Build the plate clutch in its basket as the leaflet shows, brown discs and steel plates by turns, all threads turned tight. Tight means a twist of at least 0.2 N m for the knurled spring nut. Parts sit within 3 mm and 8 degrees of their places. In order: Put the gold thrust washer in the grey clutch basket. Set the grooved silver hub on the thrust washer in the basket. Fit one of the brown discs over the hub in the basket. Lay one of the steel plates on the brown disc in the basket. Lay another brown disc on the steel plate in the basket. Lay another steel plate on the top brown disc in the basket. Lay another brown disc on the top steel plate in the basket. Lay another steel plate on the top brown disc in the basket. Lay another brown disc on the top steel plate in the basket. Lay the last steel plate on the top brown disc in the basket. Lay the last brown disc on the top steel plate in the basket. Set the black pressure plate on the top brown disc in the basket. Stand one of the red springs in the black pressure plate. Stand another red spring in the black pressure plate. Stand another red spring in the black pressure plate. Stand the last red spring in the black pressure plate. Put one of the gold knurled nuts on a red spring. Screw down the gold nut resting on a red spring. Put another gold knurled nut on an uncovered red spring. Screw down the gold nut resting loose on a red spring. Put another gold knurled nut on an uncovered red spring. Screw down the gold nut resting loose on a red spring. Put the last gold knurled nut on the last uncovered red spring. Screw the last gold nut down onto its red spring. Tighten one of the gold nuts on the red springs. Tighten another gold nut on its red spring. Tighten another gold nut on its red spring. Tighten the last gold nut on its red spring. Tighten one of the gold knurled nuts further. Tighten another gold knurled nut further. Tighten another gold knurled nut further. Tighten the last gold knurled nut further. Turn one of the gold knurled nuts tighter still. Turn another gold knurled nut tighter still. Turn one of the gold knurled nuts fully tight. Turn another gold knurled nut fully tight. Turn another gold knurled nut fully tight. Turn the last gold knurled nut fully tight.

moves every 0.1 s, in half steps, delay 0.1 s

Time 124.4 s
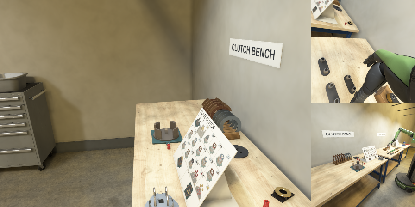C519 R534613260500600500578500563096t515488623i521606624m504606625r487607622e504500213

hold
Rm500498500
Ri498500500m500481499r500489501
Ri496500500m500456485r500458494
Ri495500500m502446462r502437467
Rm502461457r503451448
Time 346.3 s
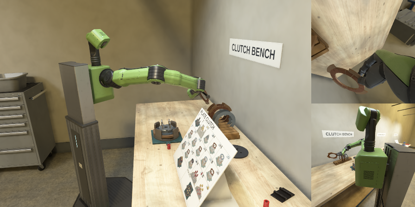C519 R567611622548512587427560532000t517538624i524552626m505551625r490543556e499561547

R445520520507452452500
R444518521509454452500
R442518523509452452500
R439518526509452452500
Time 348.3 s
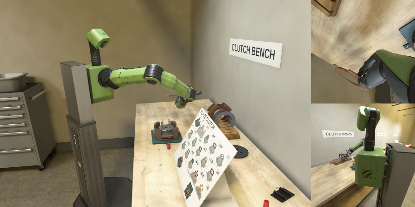C519 R534619617477489597486599508000t516538625i524551625m507551625r490543556e495559541

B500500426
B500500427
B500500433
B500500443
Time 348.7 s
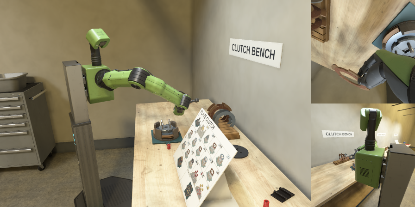C519 R531619586498489599488599511000t516538625i524551625m507551625r490543556e477559521

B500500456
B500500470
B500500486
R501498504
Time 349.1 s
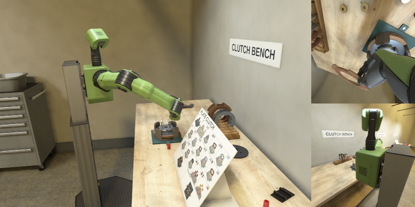C519 R527619570510489599490599512000t516538625i524551625m507551625r490543556e463559509

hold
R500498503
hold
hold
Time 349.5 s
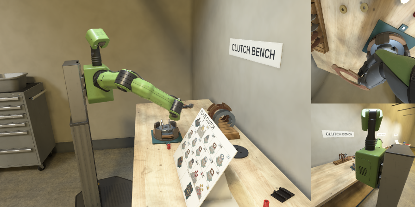C519 R527619570510489599490599512000t516538625i524551625m507551625r490543556e463559509

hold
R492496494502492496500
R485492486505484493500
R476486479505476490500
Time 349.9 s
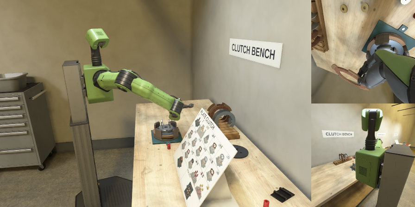C519 R526619569506488599491599512000t516538625i524551625m507551625r490543556e463559509

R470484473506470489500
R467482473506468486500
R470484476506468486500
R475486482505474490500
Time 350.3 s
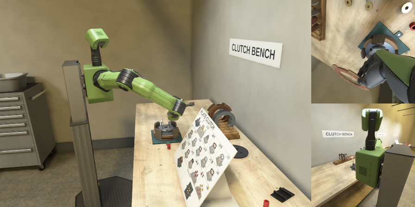C519 R519616564484485598496599515000t516538625i524551625m507551625r490543556e464558510

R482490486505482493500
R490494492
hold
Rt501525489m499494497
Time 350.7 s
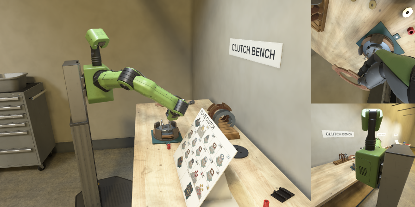C519 R516614561473484595499599517000t516538625i524551625m507551625r490543556e466558512

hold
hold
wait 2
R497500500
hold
